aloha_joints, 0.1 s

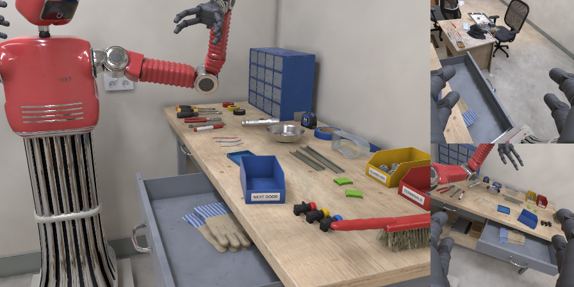R joints 79 34 -24 108 120 -78 56, 404 -59 613, -7 95 -29, 93 17 33, 126, tips 18 -74 147, 18 74 147, -18 74 147, -18 -74 147. L joints 29 72 41 102 114 -98 91, 386 475 579, 68 -60 -42, -55 -80 24, 113, tips 18 65 147, 18 -65 147, -18 -65 147, -18 65 147. Torso joints 431. Camera 1589 171 633, -91 27 -32, 29 96 0
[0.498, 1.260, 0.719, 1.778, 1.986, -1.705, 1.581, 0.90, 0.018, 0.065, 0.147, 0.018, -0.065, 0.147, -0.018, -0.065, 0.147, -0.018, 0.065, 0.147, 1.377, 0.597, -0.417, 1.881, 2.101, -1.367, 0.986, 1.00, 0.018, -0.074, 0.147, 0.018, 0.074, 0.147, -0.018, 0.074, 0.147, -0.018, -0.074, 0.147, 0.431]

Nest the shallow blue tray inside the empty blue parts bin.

[0.458, 1.238, 0.706, 1.748, 1.909, -1.804, 1.345, 0.77, 0.018, 0.058, 0.147, 0.018, -0.054, 0.147, -0.018, -0.054, 0.147, -0.018, 0.054, 0.147, 1.378, 0.598, -0.416, 1.881, 2.102, -1.367, 0.986, 1.00, 0.018, -0.074, 0.147, 0.018, 0.074, 0.147, -0.018, 0.074, 0.147, -0.018, -0.074, 0.147, 0.431]
